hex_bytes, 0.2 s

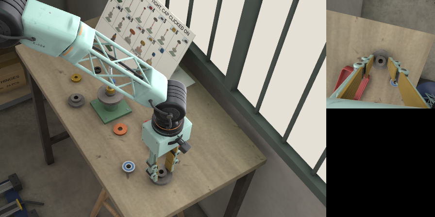R 93 1337 827, 0 100 0, -80 0 -60, 51. Camera 1379, 6 78 62, 100 -7 0

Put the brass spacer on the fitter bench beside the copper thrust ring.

7C57FD756800800800B68
